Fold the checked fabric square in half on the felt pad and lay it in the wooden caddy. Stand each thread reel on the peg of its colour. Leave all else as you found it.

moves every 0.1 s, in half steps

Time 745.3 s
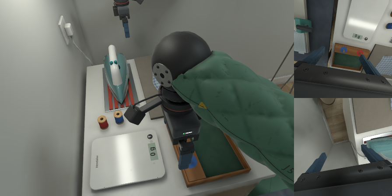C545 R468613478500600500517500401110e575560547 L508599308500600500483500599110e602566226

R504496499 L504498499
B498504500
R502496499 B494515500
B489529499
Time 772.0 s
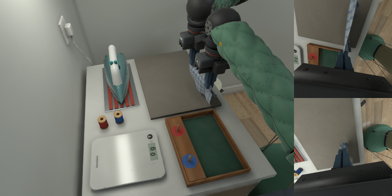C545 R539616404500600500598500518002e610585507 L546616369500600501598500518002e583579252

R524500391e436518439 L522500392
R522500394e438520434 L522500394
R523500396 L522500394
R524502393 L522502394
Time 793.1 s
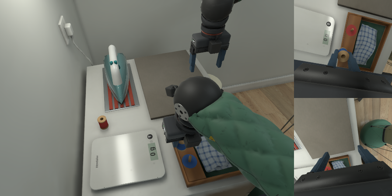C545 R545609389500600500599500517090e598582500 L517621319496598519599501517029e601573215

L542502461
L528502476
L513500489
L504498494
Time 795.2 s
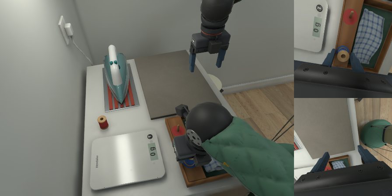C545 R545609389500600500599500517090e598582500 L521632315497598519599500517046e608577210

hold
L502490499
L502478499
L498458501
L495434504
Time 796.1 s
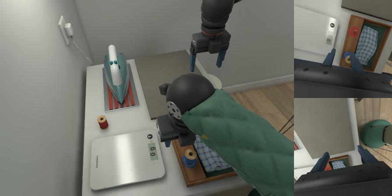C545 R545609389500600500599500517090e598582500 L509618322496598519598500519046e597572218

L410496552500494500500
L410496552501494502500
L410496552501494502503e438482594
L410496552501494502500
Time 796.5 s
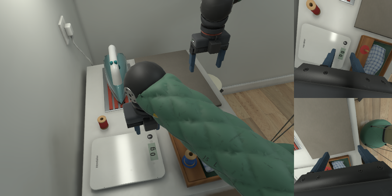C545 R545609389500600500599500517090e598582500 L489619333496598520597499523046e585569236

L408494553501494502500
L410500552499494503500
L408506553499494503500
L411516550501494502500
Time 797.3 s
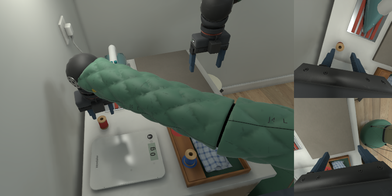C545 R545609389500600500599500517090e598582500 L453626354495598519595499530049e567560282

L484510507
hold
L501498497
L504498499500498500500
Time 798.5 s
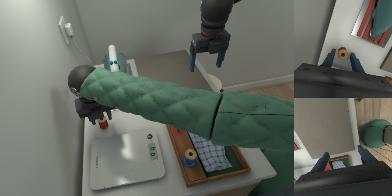C545 R545609389500600500599500517090e598582499 L450636356494598519595500531046e567561291

L506516498
hold
hold
hold
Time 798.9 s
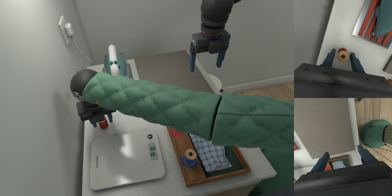C545 R545609389500600500599500517090e598582499 L450639356494598519595500531046e568562291

L504496499500500500478
hold
hold
hold
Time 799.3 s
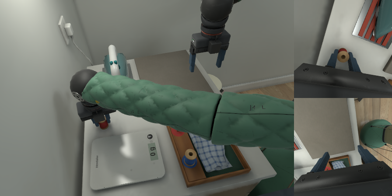C545 R545609389500600500599500517090e598582499 L450639356494598519595500531030e568562292

hold
hold
L504494499501500502493
L504494499501500502504
hold
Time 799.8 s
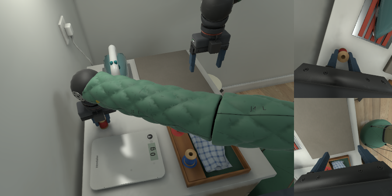C545 R545609389500600500599500517090e598582499 L450639356493598519595500531029e568563291

hold
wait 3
L506484498
L506466498
L505440496e485470507
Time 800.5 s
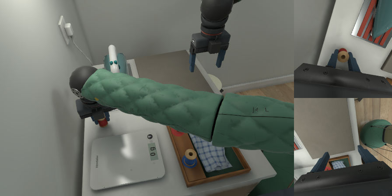C545 R545609389500600500599500517090e598582499 L450636356493598519595501532029e568562290

L510420497
L533414491
L565428485
L589460477
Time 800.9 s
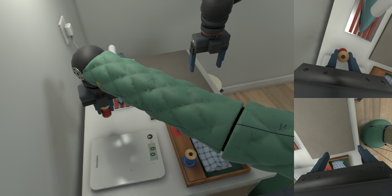C545 R545609389500600500599500517090e598582499 L457621355493598518595501532029e568560274

L602486477e530532417
L606500476
L608502477
L606504478
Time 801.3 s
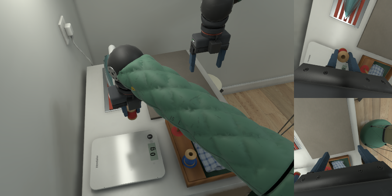C545 R545609389500600500599500517090e598582500 L482620349492598519595501532029e576568253

L608504477
L610502475
L608502475e540522443
L600504478e538518448
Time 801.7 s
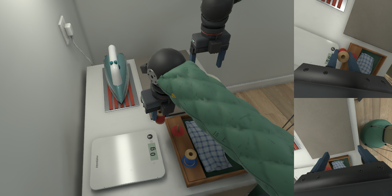C545 R545609389500600500599500517090e598582500 L504620344493598519595501532029e587574237

L589504482
L565502487
L541500491
L520500496
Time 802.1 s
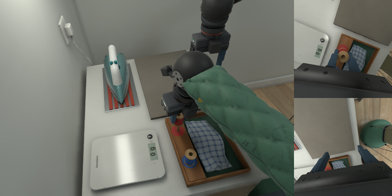C545 R545609389500600500599500517090e598582500 L516621342493598519595501531029e593577229

hold
L504498499
hold
hold
hold
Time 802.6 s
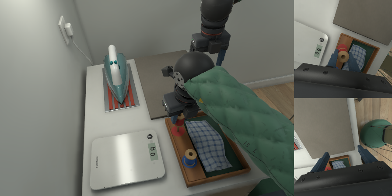C545 R545609389500600500599500517090e598582500 L516621342493598519595500531029e593577229

L502506499
L500514500
L502522499
L502524499
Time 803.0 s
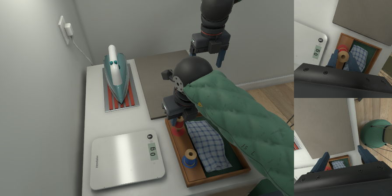C545 R545609389500600500599500517090e598582500 L516625342494598519595500531029e594578229

L502526499
L502524499
L504522499
L504518499
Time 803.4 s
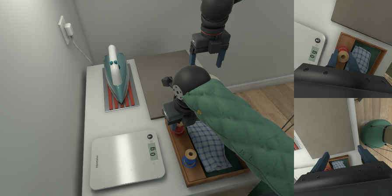C545 R545609389500600500599500517090e598582500 L516631342494598519595500531029e595581230

L501508497
hold
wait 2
L502498499500500500516
hold
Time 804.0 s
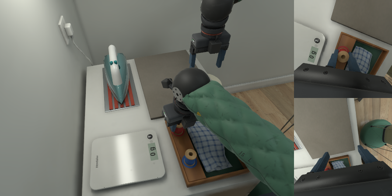C545 R545609389500600500599500517090e598582500 L516632342494598519595500531029e595581230

hold
hold
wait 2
L502490499
L504480499
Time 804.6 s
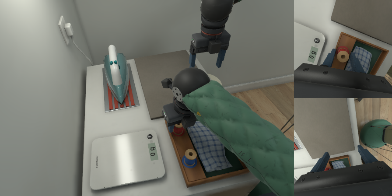C545 R545609389500600500599500517090e598582500 L516632342494598519595500531045e595581230

L504462499
L503440497
L515424493500500500511
L536422488
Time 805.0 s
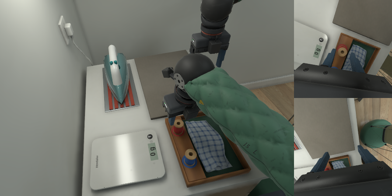C545 R545609389500600500599500517090e598582500 L517620342493598519595500531045e594577228

L558430479500500500528e508476466
L575438471
L581452470502500499519
L577462473
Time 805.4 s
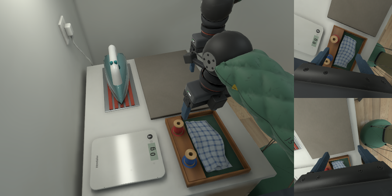C545 R545609389500600500599500517090e598582500 L531608337493598519595501532085e598573219

L560472478499500498504
L538482488
L521488493
L510494497
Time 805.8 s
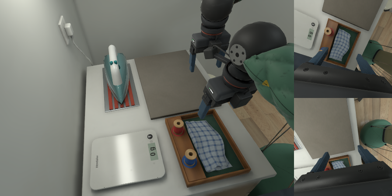C545 R545609389500600500599500517090e598582500 L540603334493598519595500532089e602572214

hold
hold
hold
hold
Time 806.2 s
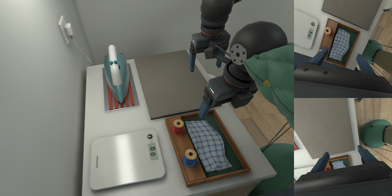C545 R545609389500600500599500517090e598582500 L540603333494598519595500532089e602572214

hold
hold
hold
hold
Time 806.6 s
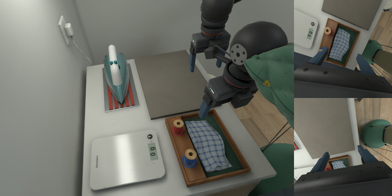C545 R545609389500600500599500517090e598582500 L541603333494598519595500532089e602572214

done
